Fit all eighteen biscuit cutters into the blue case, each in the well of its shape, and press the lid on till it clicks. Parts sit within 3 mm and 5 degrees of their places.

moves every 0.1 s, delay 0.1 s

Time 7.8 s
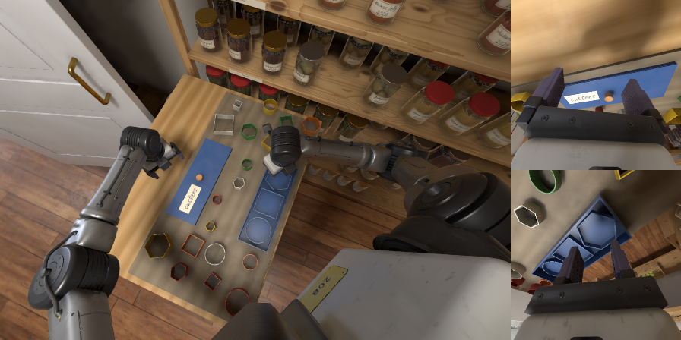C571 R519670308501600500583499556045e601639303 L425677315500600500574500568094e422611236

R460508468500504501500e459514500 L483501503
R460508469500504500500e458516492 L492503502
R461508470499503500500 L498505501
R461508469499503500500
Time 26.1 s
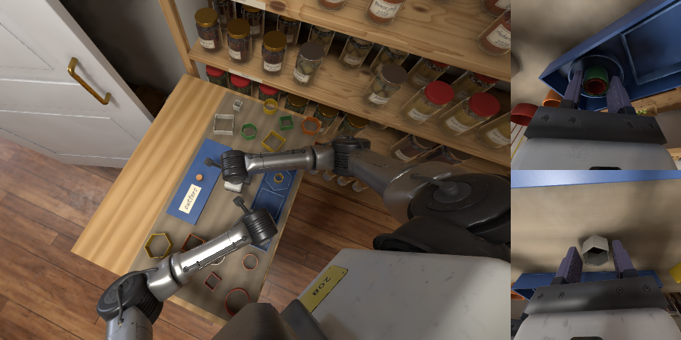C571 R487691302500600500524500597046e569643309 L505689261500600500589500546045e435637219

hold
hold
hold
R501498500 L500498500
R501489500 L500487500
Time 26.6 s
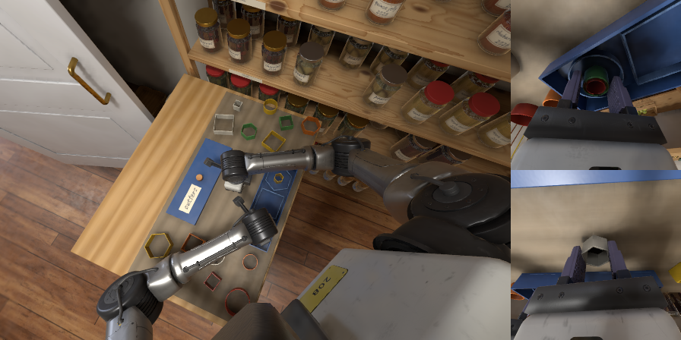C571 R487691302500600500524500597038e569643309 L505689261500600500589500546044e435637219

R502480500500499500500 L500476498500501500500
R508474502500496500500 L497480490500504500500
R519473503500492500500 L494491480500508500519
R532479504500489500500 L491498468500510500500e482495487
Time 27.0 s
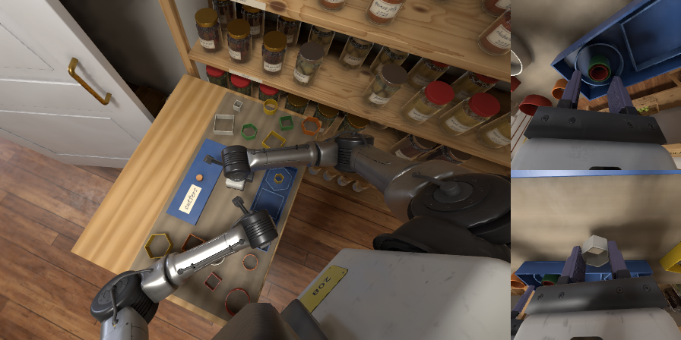C571 R490682302500600500520500598038e570641312 L504682258500600500590500543044e433635220

R542487505500489500500 L489500461500510500500
R547494506500489499500 L489500461499510500500
R547498505499488499500 L491500466499510500500
R543500506500488500500 L493500475500508500500
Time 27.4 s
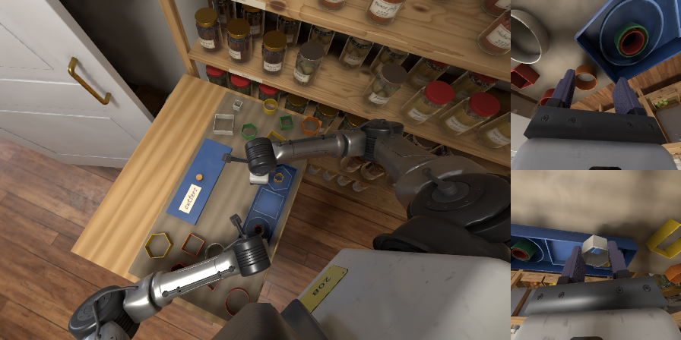C571 R508677305500600500503500600038e586634317 L500681243500600500596500528063e425634212

R537501505500489500500 L495501484500505500500
R527501504500491500500 L498507492
R517501503500494499500 L499512497499501500500
R508505501500497499500
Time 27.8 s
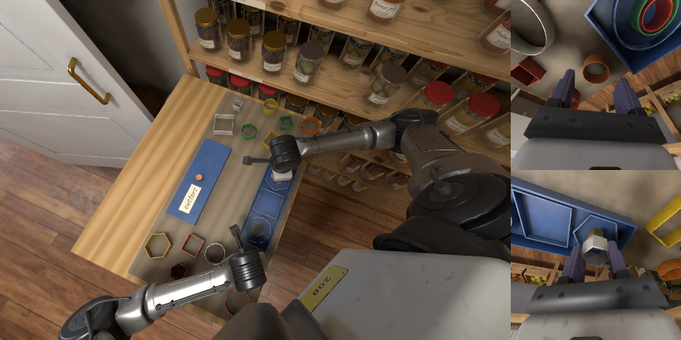C571 R522677307500600500488500599038e602625320 L499683237500600500598500522063e422633208

R503509500 L499503500
R501507500
R500503500
hold
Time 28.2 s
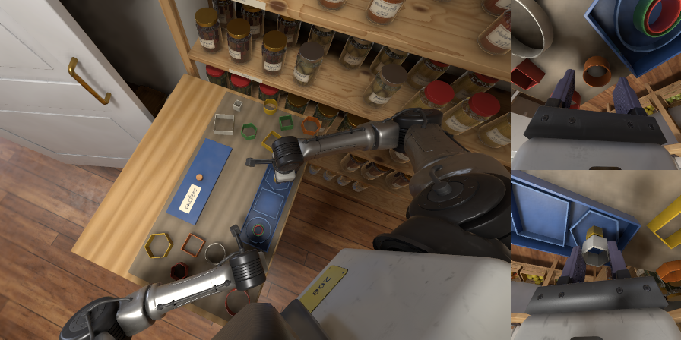C571 R524679307501600500487500599038e604624319 L498685237500600500598500522063e422634207

hold
L501500500500504500500
L501501500500508500500e499495508
R499503500 L501501500500509500500
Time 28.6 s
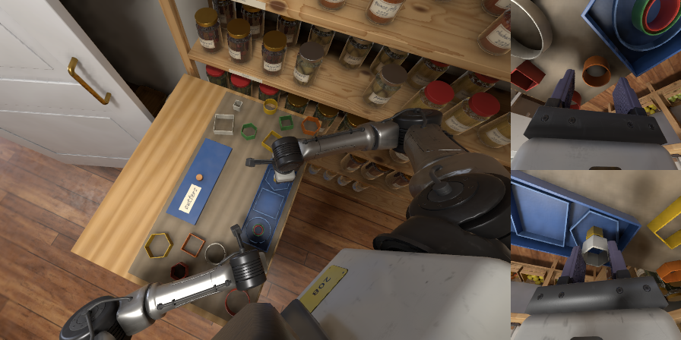C571 R524680307501600500487500599038e604624319 L499685237500600500598500518063e422633207

R498508499500499501500 L500502501500508500500
R499517499 L500510500
R500524499500500500500 L500517500
R500520500 L501514499
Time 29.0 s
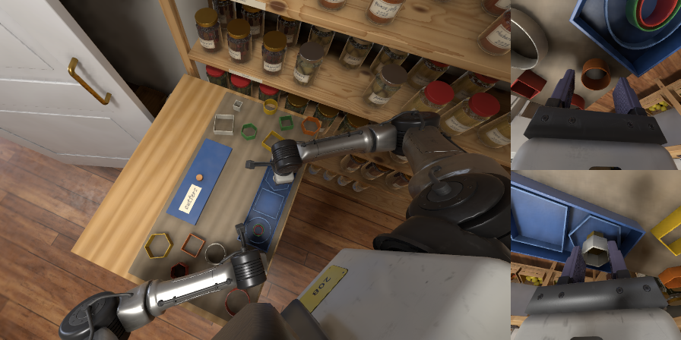C571 R523685307500600500486500599038e603625318 L499688237500600499600500509063e422632210

R500511500 L500508499
hold
R500501500
R500501500500500500510 L500500500501500500471
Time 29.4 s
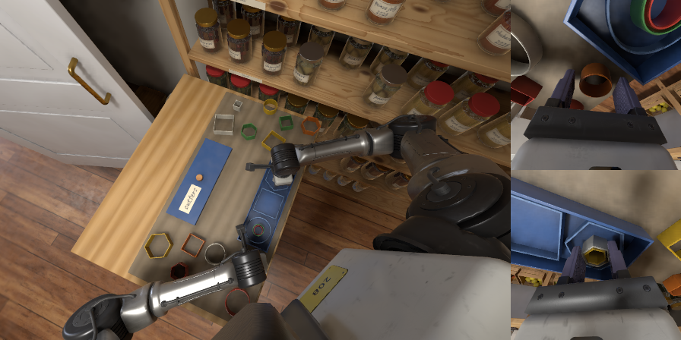C571 R523689307500600500486500599038e603627317 L499691237500600500600500509063e423634208

R500501500500500500506
hold
hold
hold
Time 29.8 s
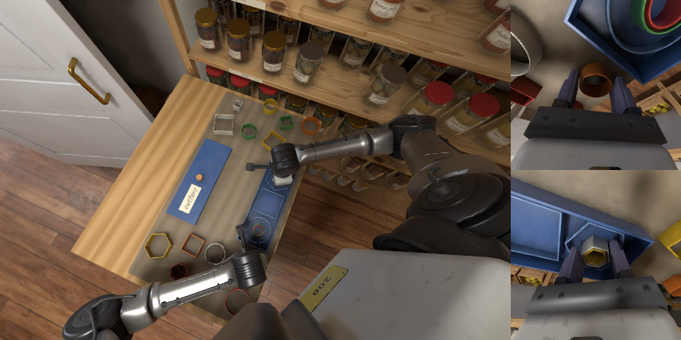C571 R523689307500600500486500599044e603627317 L499691237500600500600500509048e423634208

hold
R500497500 L500498500
R500486500 L500489500
R499476502 L500479501
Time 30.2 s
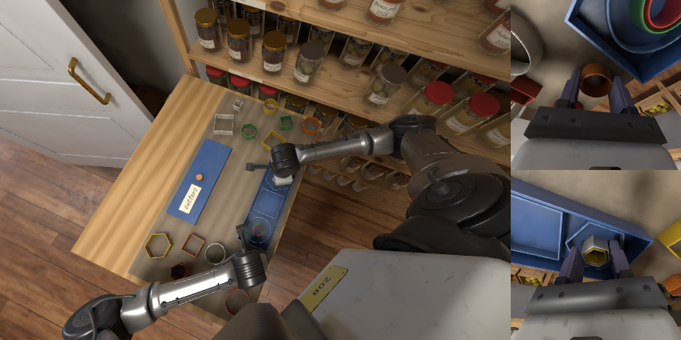C571 R523688306500600500486500599044e603627317 L499690236500600500600500509047e423634208

R495480510500503500500 L501474505e497492512
R490490520500507500500 L502473510
R485497531500508500500 L505479519
R482499537500508500500 L507487527
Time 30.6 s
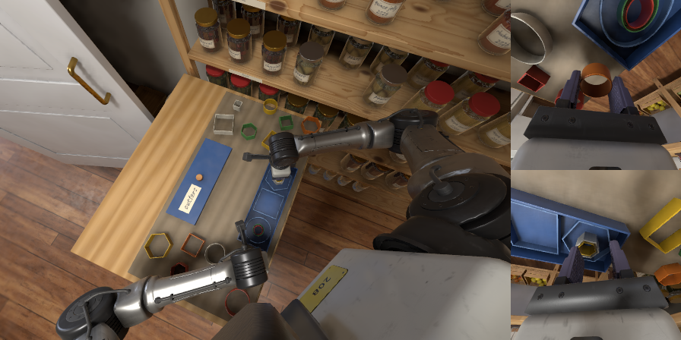C571 R520681312500600500493500600044e602625319 L499679239500600501600500509047e422630212

R480500542500508500500 L508494531
R479500542500508500500 L508498532
R479500542500508500500 L508500531500500500500
R479500542500507500500 L508500529
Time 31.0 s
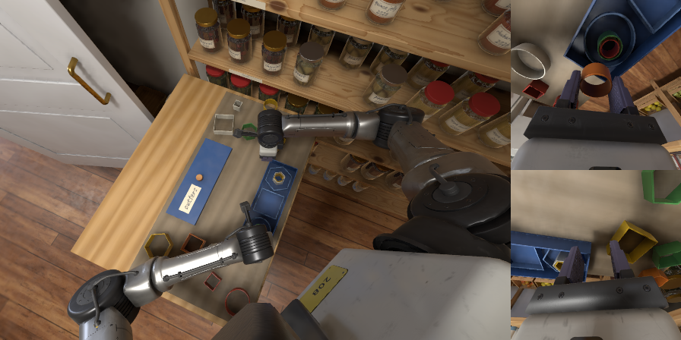C571 R511681330500600499505501600044e594626323 L503677253500600500600500509047e426629221

R479499542501508500500 L506499523e509495516
R479499542501508500500 L504500514
R479500542500508500500 L501505507
R479500542500508500500 L500510502
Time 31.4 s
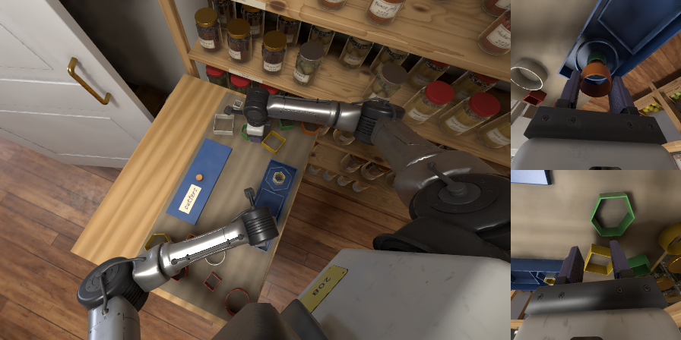C571 R502681348500600499516501599044e582626326 L505677261500600500600500509047e430628227

R479500542501508500500 L500508500
R479500542501508500500
R479500543501508500500
R479500542501508501500
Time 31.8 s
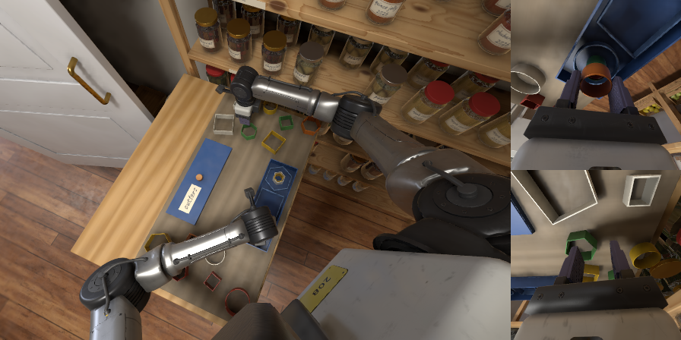C571 R493681366500600499528501596044e567624329 L505679261500600500600500509047e431628227

R481500538501507500500
R484500532501507500500
R488500524501506500500
R493501516501505500500
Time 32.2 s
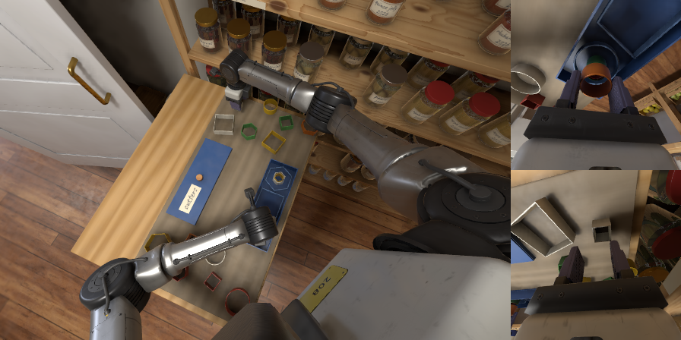C571 R486681382500600499538501592044e549619331 L505679261500600500600500509047e431628227

R497506508
R499511503
R500509500
hold
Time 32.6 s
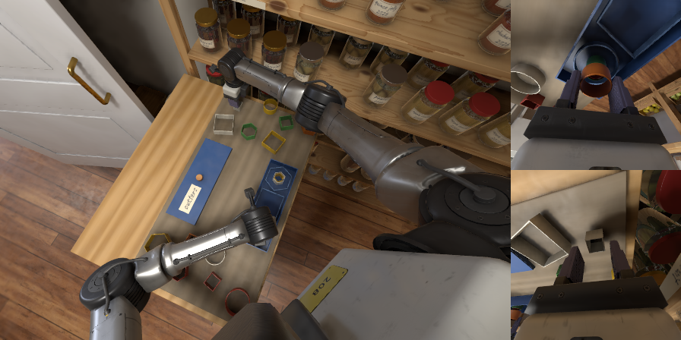C571 R484684385500600500541500591044e542617331 L505679261500600500600500509047e431628227

hold
R500506500 L500503500
R500513499 L500508499
R500514499 L500518499
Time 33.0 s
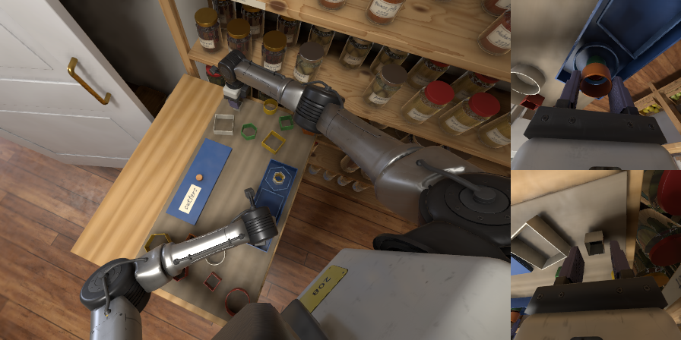C571 R484686385500600500541500591044e541617330 L505680261500600500600500509047e431629227

R500512500 L500524499
R500508500 L500519500
R499504500 L500511500
hold
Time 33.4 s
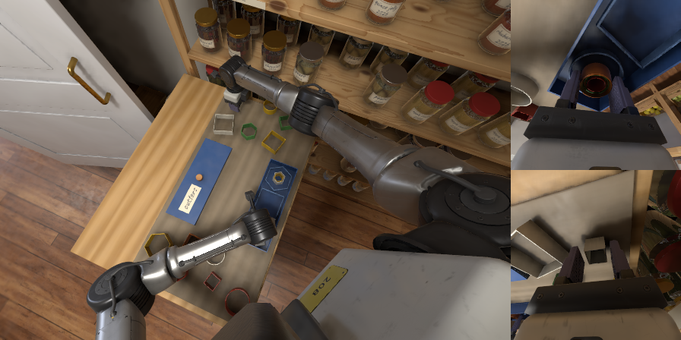C571 R484691384500600500541500591044e538618329 L505688261500600500600500509047e433631225

hold
hold
R501500500500500500472 L500500500500500500510
L500500500500500500506
R500500500
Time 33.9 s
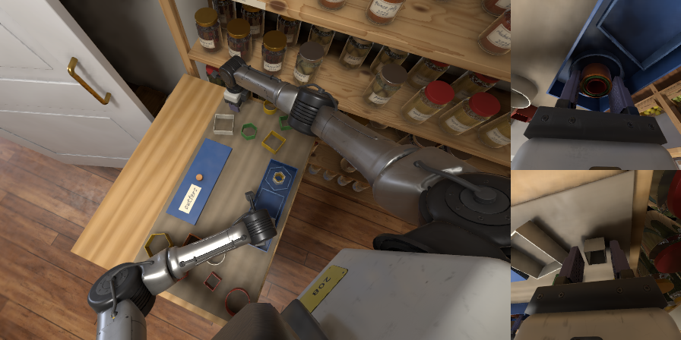C571 R484691385500600500541500591044e537617329 L505689261500600500600500509047e433632224

hold
hold
hold
R500494500 L500493500
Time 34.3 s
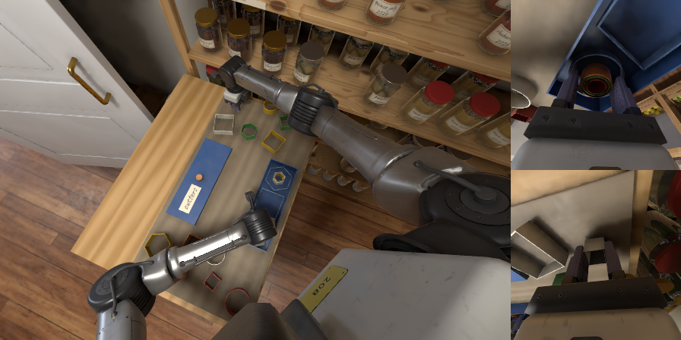C571 R484691385500600500541500591029e537617329 L505689261500600500600500509053e433632224

R500484500 L500480501
R502476497 L495477498e491489504
R504472489 L486485493500501500500
R507476476499499500500e538506505 L473495487500501500510
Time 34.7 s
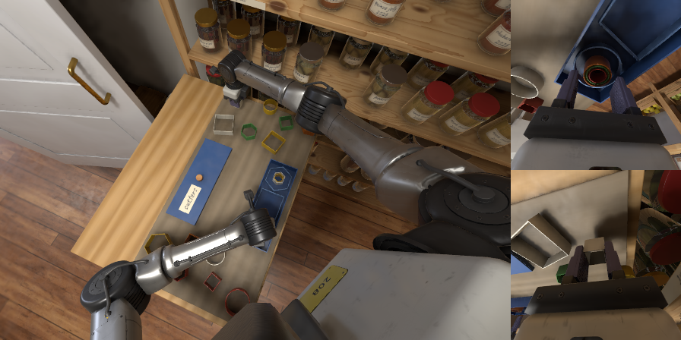C571 R485683384500600500541500591029e542618330 L504682260500600500600500509053e431630225

R510484463e542510502 L464499481499501500500
R513492454 L459500479
R514497450 L456500478500501500500
R515500449 L455500477500502500500
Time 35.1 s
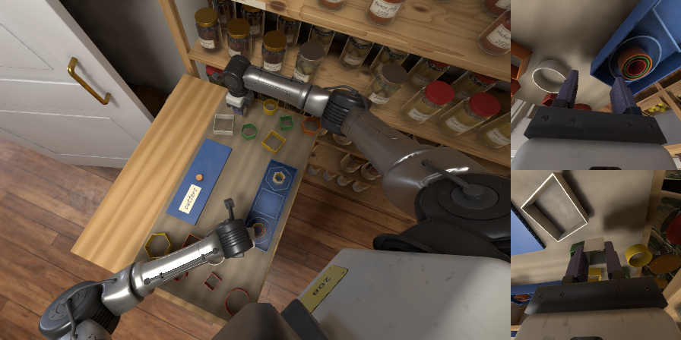C571 R489676368500600500540500592029e560622331 L488681253500600500600500507053e418625216

R515501449499499500500 L454500477e467479464
R515501449 L455500478500501500500e470477463
R515501449 L455500478500501500500e473477460
R515501449 L455501477e477477459
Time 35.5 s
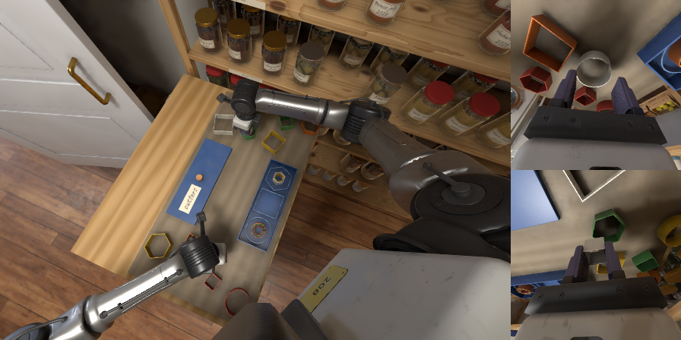C571 R496676346500600500540500592029e574627327 L468681243500600500600500505062e404617200

R515502449 L455500477500501500500
R514501449 L458500479500501500500
R514501449500499500500 L462500481500501501500
R515501450 L470500486
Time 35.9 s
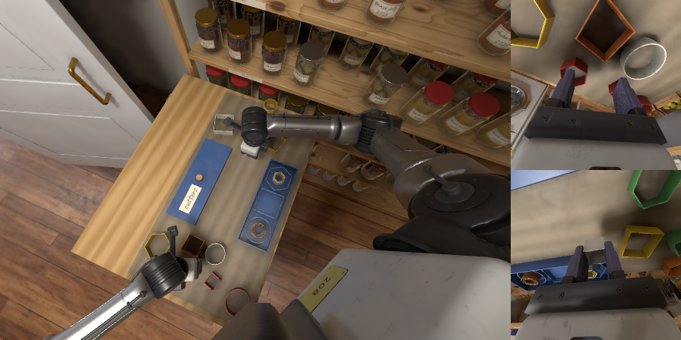C571 R502677324500600500539500592029e583631321 L450681233500600500600500504063e395607182

R515501450 L480500491500501500500
R515500450 L489504495
R514500450 L495510497
R514500453499499499500 L499511499
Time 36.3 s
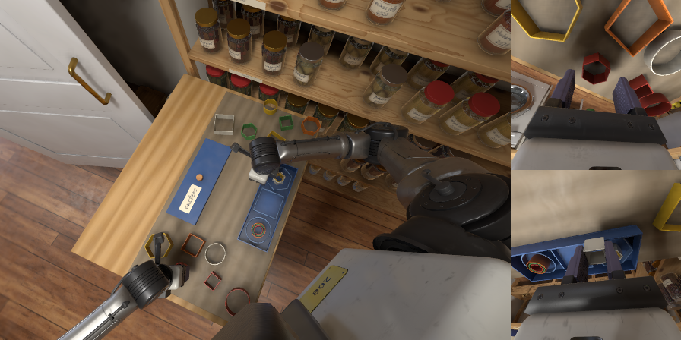C571 R509677303499600500539500592029e589635315 L442682230500600500600500503063e393602173

R512500458
R509500468
R506501478
R504503488
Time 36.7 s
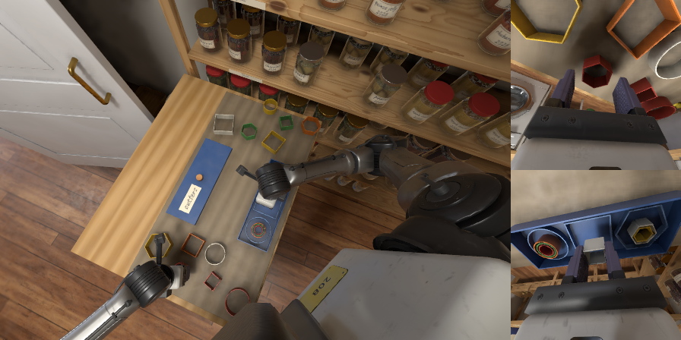C571 R514677286500600500538500592029e592639309 L442685229500600500600500503063e394603173

R502508494
R500509499 L500500500
R500505500
hold
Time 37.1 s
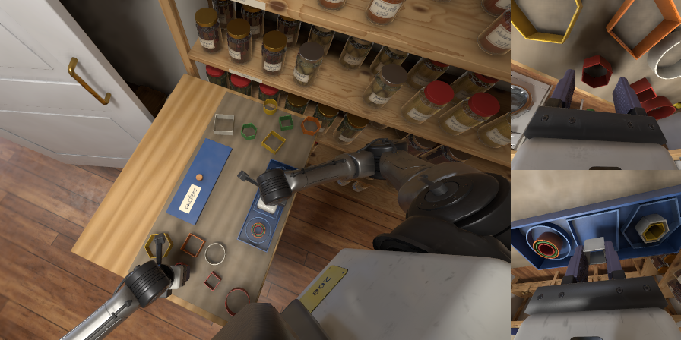C571 R514679284500600500538500592029e592640307 L442685229500600500600500503063e394603173

hold
hold
R500503501 L500506500
R500508501 L501512499
R500517500 L501514499
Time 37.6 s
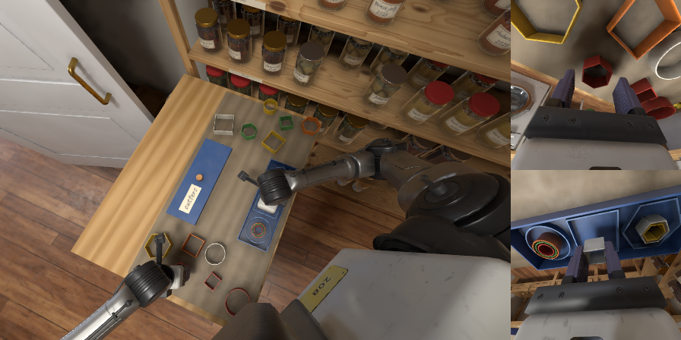C571 R514680284500600500538500592029e593640306 L442686229500600500600500503063e394604173

R500524499 L500512500e501503505
R500520500 L500508500
R500511500
R500504500 L500501500
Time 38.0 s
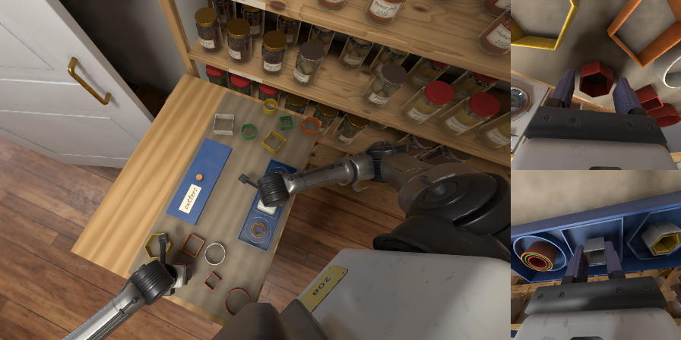C571 R514688284500600500538500592029e593641305 L442690229500600500600500503063e395606175

hold
hold
R500500500500499500510 L500500500500500500471
R500500500500499500506
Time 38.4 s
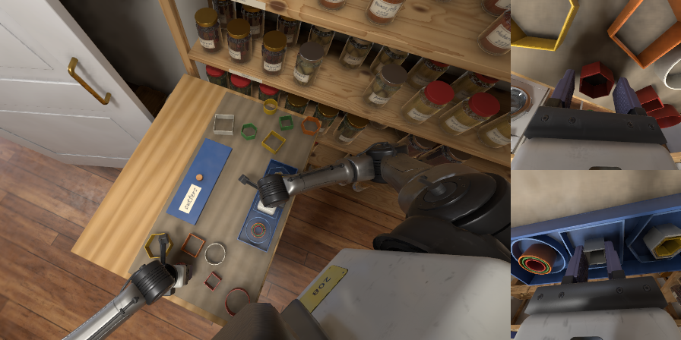C571 R514689284500600500538500593029e593641304 L442691229500600500600500503063e395606175

hold
hold
hold
hold
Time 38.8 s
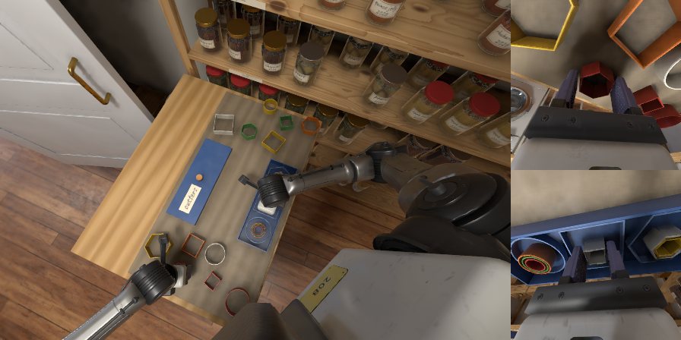C571 R514689284500600500537500593035e593641304 L442691229500600500600500503050e395606175

hold
hold
R500497500 L500498500
R500486500 L500489500
R500476502500502501500 L500480501
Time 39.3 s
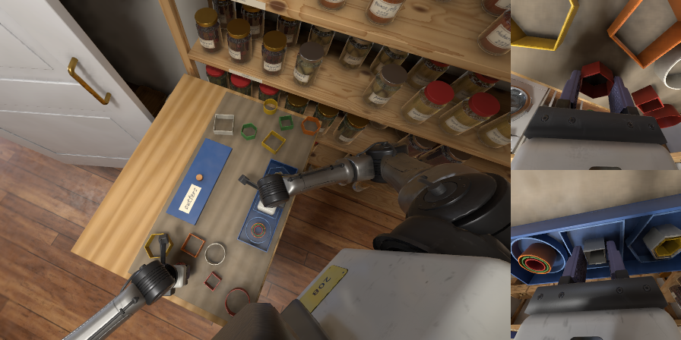C571 R514689284500600500537500593035e593641305 L442690229500600500600500503047e395606175

R500480511502507503500 L504474505500501500500
R500490522503513505537 L510473510499503500500
R501497533503516506500 L521479519500504500500
R501499541504517506500e514488509 L529487527500504500500
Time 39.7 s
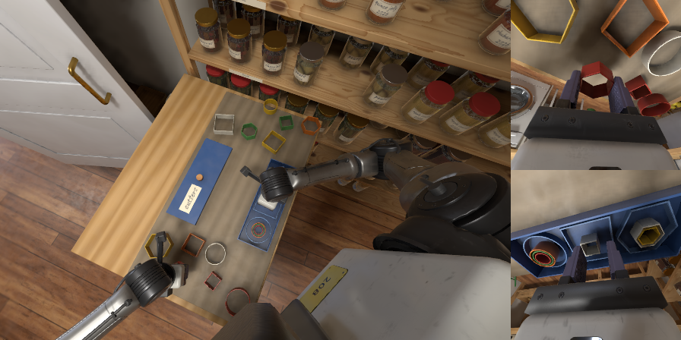C571 R514681289496600502547500589035e596639306 L444680231500600500600500501047e393602176

R502499544504517505500 L535494533500505500500
R501499545504517505500 L536498536500505500500e515513552
R501500544505516505500 L537500535500505500500e518512552
R501500544506516505500 L537500534500505500500
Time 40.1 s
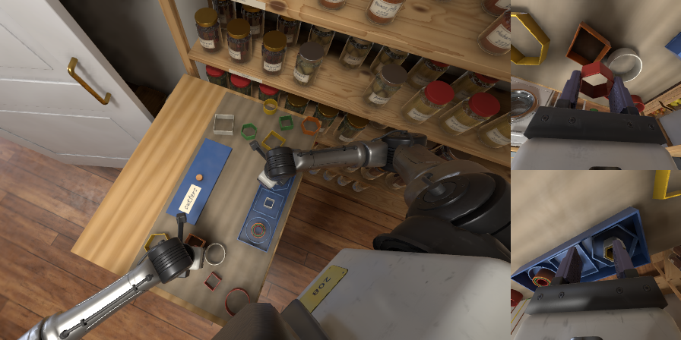C571 R514681307489599509567500574055e601635310 L458677244500600500600500494047e397607194

R502499543506517505500 L537500535500505500500
R502499544506517505500 L538500535500505499500
R501499544506516504500 L538500535500505500500
R501499544507517503500 L537500535500505500500e531506542
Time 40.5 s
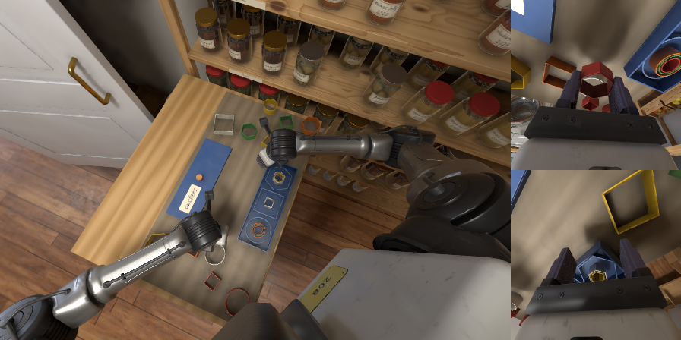C571 R515681326486597521584500555072e603632311 L474677259500600500599500486047e408613215

R501499544507517503500 L537499535501505500500e532503540
R502499543507516503500 L536499535501505500500e534503537
R502499543507516502500 L537500535500505500500e536503534
R502499544507517502500 L537500535500505499500e538502532
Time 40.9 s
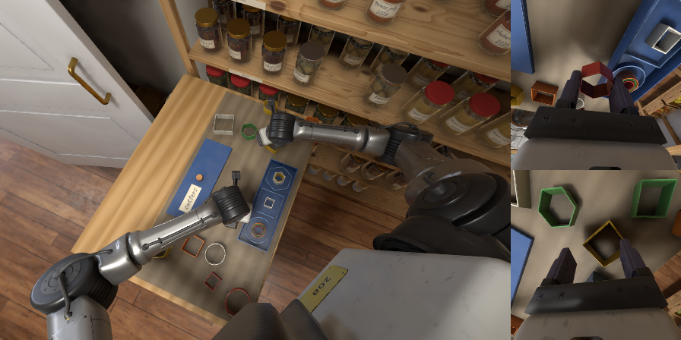C571 R515680345488594533595500533072e601632312 L490677275499600500598500479047e422615232

R502499544507517502500 L537500535501505499500e539500530
R502499543507516501500 L537500535501505500500
R502498543507516500500 L538499535500505500500
R503498543508517500500 L537499534500505500500
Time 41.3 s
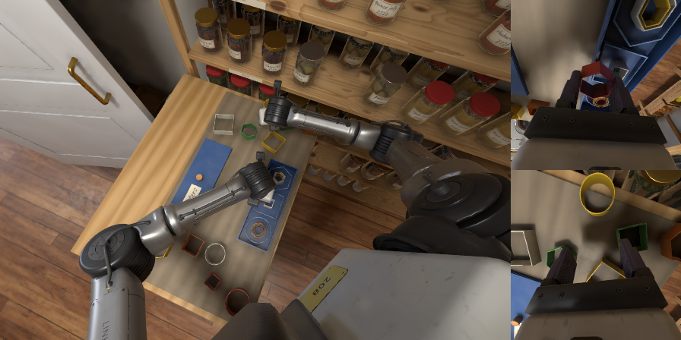C571 R516680364496590544600500508072e594634314 L506677290500600500596500472047e439615246

R502499540508517499500 L532499531501505500500
R502499534507516499500 L527500526501505500500
R501499525506513499500 L520500519501504500500
R501500516504509499500 L513501512
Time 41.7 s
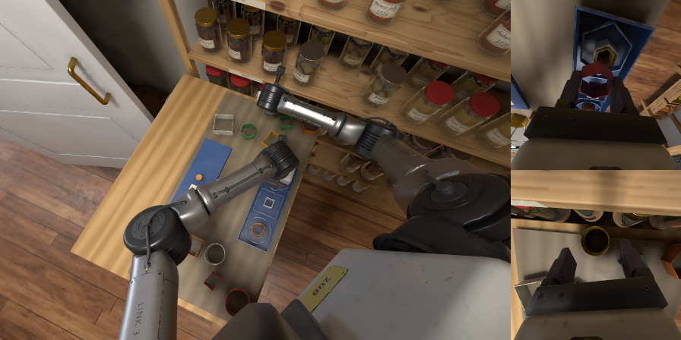C571 R517679381509584553599500483072e584635317 L520677303500600500593500464047e457614254

R500506508502505499500 L506506505500501500500
R500511503 L502509501
R500509500e499499500 L500507500
R500503499
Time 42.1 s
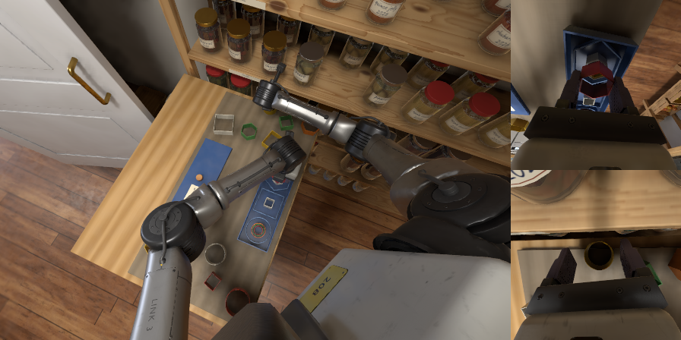C571 R518682386515582555597500474072e580636317 L524679307500600500593500462047e463614255

hold
hold
hold
hold
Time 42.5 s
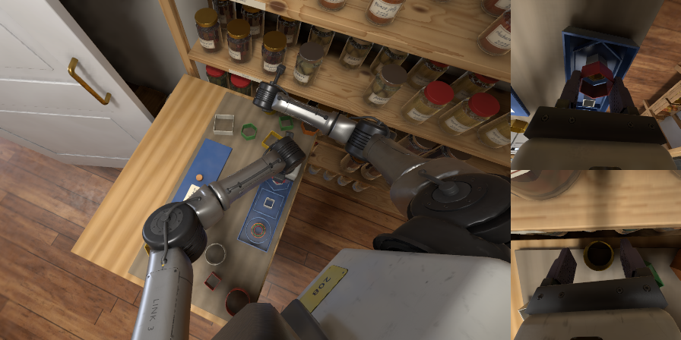C571 R518683386515582555597500475072e580635317 L524680307500600500593500462047e463615255

R500506501 L500503500
R500512501 L500508500
R499514499 L500518499
R500512499 L500524500
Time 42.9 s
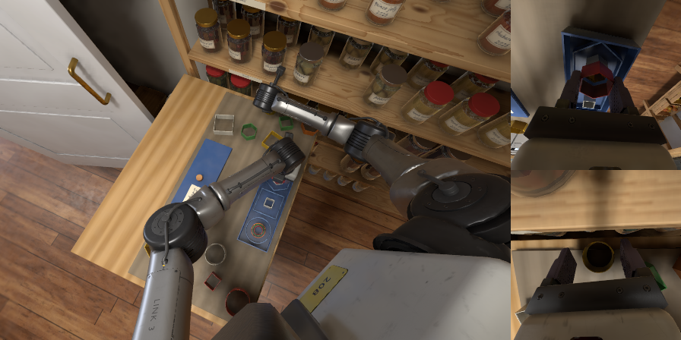C571 R518685386515582555597500475072e579636317 L524681307500600500593500462047e464616255

R500508500 L500519500e506505498
R500504500 L500510500
L499504501
L500502500
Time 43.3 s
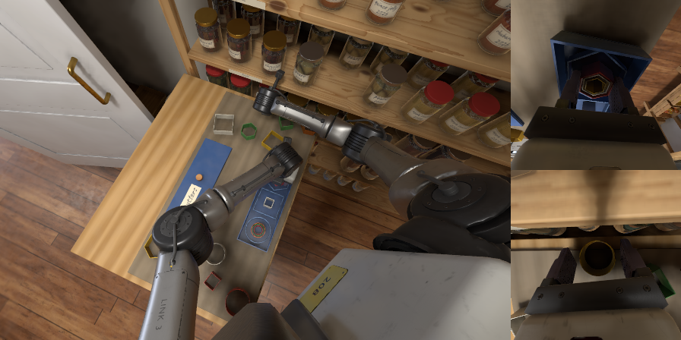C571 R518689386515582555597500475072e578637316 L524689307500600500593500462047e466618254

hold
R500500500500500500471 L500501499500500500510
L500501499500500500506
hold
hold
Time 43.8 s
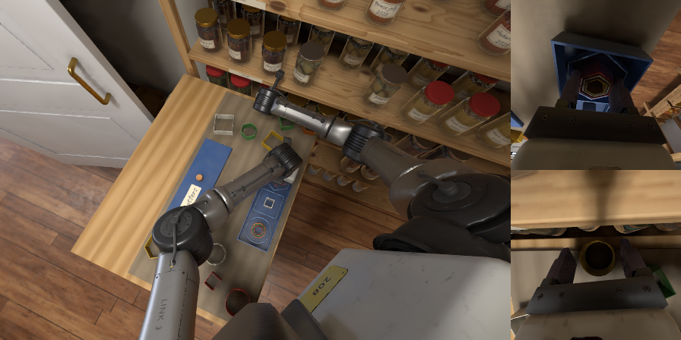C571 R518689386515582555597500475072e578637316 L524689307500600500593500463048e466618254

hold
hold
hold
hold
